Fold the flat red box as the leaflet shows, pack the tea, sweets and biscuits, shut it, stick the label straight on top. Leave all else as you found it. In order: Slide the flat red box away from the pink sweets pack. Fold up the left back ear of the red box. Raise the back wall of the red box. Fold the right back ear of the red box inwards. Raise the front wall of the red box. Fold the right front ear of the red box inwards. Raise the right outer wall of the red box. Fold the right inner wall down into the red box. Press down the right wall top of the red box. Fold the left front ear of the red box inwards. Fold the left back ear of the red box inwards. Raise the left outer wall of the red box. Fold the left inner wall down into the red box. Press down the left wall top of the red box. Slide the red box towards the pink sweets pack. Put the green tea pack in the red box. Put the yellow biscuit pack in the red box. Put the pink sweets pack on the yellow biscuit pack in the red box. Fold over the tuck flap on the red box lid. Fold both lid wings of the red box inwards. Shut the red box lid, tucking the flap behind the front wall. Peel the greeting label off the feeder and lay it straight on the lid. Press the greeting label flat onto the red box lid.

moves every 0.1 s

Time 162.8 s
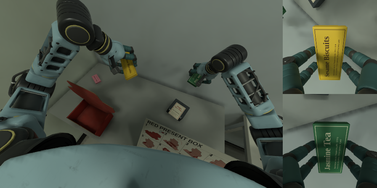C558 R575601342518586547421484559052t519468631i519536631m481535631r481467631e605588260 L480573333537585538412545484048t519532630i519467631m481468631r481532631e400572300 E508558

R497498498 B479548491
B477554490
B474559489
B473563489
B472565488
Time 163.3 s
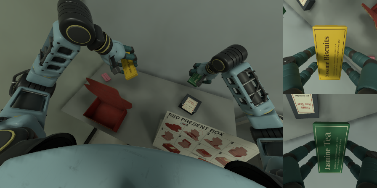C558 R576601342518586547421484559052t519468631i519536631m481535631r481467631e604587259 L480573333537585538412545484048t519532630i519467631m481468631r481532631e399572300 E508558

B471567488
B470567487
B471567487
B472565488
B473562489
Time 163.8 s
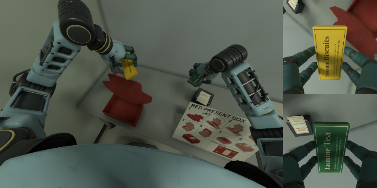C558 R576601342518586547421484559052t519468631i519536631m481535631r481467631e608588261 L480573333537585538413546484048t519532630i519467631m481468631r481532631e403572301 E508558

B475557490
B478552490
B480546491
B483539493
B486531495
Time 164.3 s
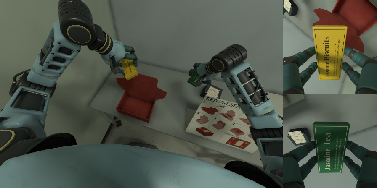C558 R576600342518586547421484559052t519468631i519536631m481535631r481467631e605588259 L480573333537585538413546484048t519532630i519467631m481468631r481532631e401572300 E508558

B490523496
B494514497
hold
hold
hold
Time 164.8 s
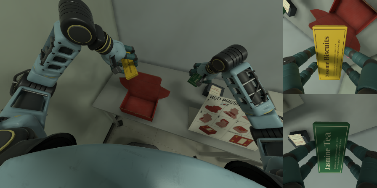C558 R576601342518586547421484560052t519468631i519536631m481535631r481467631e604588259 L480573333537585538413546484048t519532630i519467631m481468631r481532631e400572300 E508558

hold
hold
hold
hold
hold
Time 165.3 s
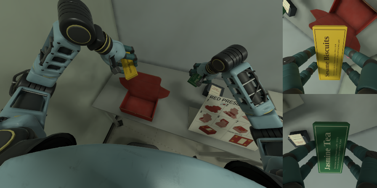C558 R576601342518586547421484559052t519468631i519536631m481535631r481467631e605588259 L480573333537585538413546484048t519532630i519467631m481468631r481532631e400572300 E508558

hold
hold
hold
R497500498
R487505494499498499500
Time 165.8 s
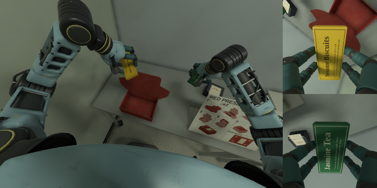C558 R576601342518586547421484559052t519468631i519536631m481535631r481467631e604588259 L480573333537585538413546484048t519532630i519467631m481468631r481532631e400572300 E508558

R474512488497496499500
R460520480495493499500
R451524473493491501500
R447526467491489503500
R447525463490488506500 Lt500493499r500488498
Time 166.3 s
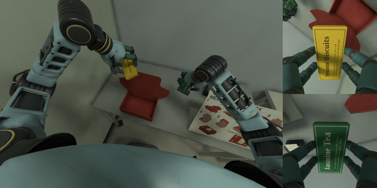C558 R561608334514589543416488553052t519468631i519536631m481535631r481467631e600592260 L480573333537585538413546484048t519532630i519467631m481468631r481532631e400572300 E508558

R447524462489487507500e492508501
R447525463488487508500e491507503
R447528468487487506500e489504510
R446532473486489505500e483506515
R446537482487492503500e474509518
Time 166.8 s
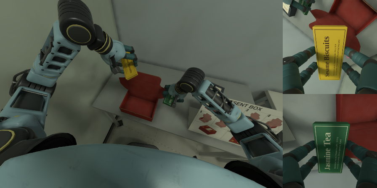C558 R539619321500596529409488540052t519468631i519536631m481535631r481467631e596595262 L480573333537585538413546484048t519532630i519467631m481468631r481532631e400572300 E508558

R446541490488494501500
R448545498491496500500
R449547505493497499500
R451547511494498498500
R452546514495498497500
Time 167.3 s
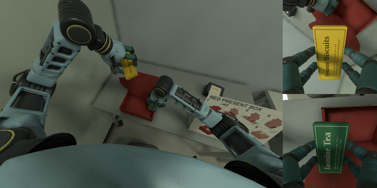C558 R516640321499599514407494536052t519468631i519536631m481535631r481467631e580601269 L480573333537585538413546484048t519532630i519467631m481468631r481532631e400572300 E508558

R453542516496497496500
R457538515497497496500
R469530511
R482525507499499499500
R492527503
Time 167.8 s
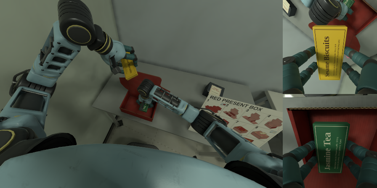C558 R503654326504599510406500533052t519468631i519536631m481535631r481467631e563602275 L480573333537585538413546484048t519532630i519467631m481468631r481532631e401572300 E508558

R498533501
R501540500e490510491
R501542499
R501540498
R501535498
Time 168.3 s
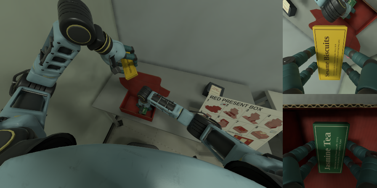C558 R502670326503600509406500533052t519468631i519536631m481535631r481467631e559605272 L480573333537585538413546484048t519532630i519467631m481468631r481532631e400572300 E508558

R501527499
R501520499t500507499i500490499m500490499r500510498
R501511499t500502500i500497500m500497500r500503500
Rt500499500i500501500m500501500r500499500
R501501499t500497500i500503500m500503500r500497500
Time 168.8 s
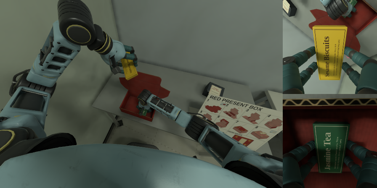C558 R502677326503599510406500533055t519466631i519538631m481537631r481465631e557606271 L480573333537585538413546484048t519532630i519467631m481468631r481532631e400572300 E508558

Rt500495500i500505500m500505500r500495500
Rt500489500i500509500m500509500r500490500
Rt500492500i500506500m500506500r500492500
Ri500502500m500502500r500495500
R501498499i500499500
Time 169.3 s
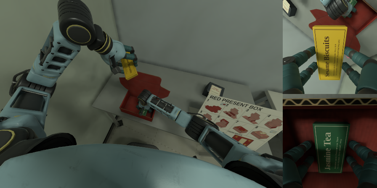C558 R502677326503599510406500533072t519457631i519545631m481544631r481457631e557606271 L480573333537585538413546484048t519532630i519467631m481468631r481532631e400572300 E508558

R501491499
R500482499
R500467499
R500454499 L501502498500500501500
R501449499 L501516499499503504500
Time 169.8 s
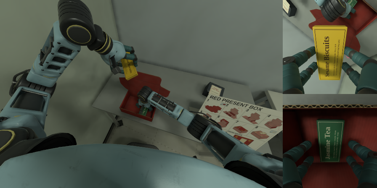C558 R502668326503599510406499533071t519457631i519544631m481543631r481457631e559605272 L480573333537585538413546484048t519532630i519467631m481468631r481532631e400572300 E508558

R502451499500501500500t500501500i500499500 L502534499498506507500
R509459499499505503500t500504500i500493500m500494500r500506500 L503552499497509511500
R516466498499510507500i500496500m500496500r500504500 L503564499496511513500
R523471497499515511500t500503500i500495500m500495500r500504500 L504569499495513514500
R526473496499519514500t500503500r500503500 L504571499495513514500
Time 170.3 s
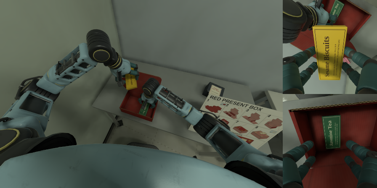C558 R507650326496599510410492543062t519460631i519539631m481539631r481461631e566604272 L481596333528592528405531494048t519532630i519467631m481468631r481532631e400578297 E508558

R527474496499521515500t500504500i500494500m500495500r500505500 L504572499495514514500
R527474495499521516500t500504500i500497500m500497500r500504500 L504572499495514513500
R528472494500521515500t500503500i500495500m500495500r500505500 L503573499495514513500
R529471494500521515500t500504500i500497500 L503572499495514513500
R532469494500522515500i500495499m500495499r500505499 L502572499495515512500
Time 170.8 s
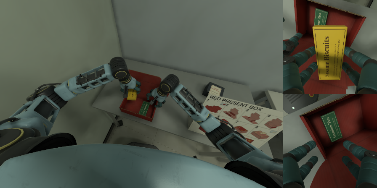C558 R516640324480597513428476565052t519465631i519534631m481534631r481466631e578607263 L482623333516597518402514510048t519532630i519467631m481468631r481532631e403585296 E508558

R534467494500522516500t500504500i500496500m500496500r500504500 L502572498496516512500
R537463495500522516500i500495499m500495499r500505499 L501571498496517511500
R539460496500521516500t500504500i500496500m500496500r500504500 L500568498497516510500
R541458497499521515500i500496499m500495499r500505499 L500561499498512507500
R543456498500521515500t500504500i500496500m500496500r500504500 L500554499
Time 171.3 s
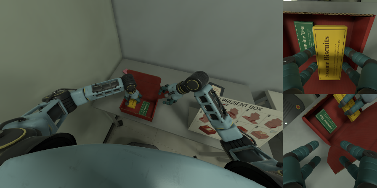C558 R532624323462590522460463584040t519471631i519528630m481527630r481473631e588607252 L482654333504599510405500532048t519532630i519467631m481468631r481532631e410592295 E508558

R543455498500521515500m500496500r500504500 L500549499
R543454497500521515500t500506499i500491499m500492499r500508499 L500547499
R543455497500522515500t500501499i500500501m500499500r500501500 L499543499
R543456498500522515500t500505499i500495499m500495499r500505499 L500537500
R541458500500521515500t500504501i500499501m500499501r500501501 L499529500
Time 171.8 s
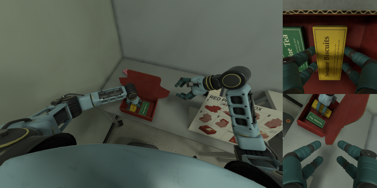C558 R549605322453581536495457590029t519477630i519522630m481522630r481478630e595605244 L482672333503599510406500533048t519532630i519467631m481468631r481532631e415597292 E508558

R537463501500519514500t500502500i500496500m500497500r500503500 L500521500t500495500i500510499m500510499r500491499
R526474501500514510500t500501501i500499501m500500501r500500501 Lt500498500i500503500m500503500r500497500
R514486500t500503499i500496499m500496499r500504499 L500505499t500501500i500499500m500499500r500501500
Rt500499500i500501500m500501500r500499500 Lt500503500i500497500m500497500r500503500
Rt500500501 Lt500505500i500495500m500495500r500505500
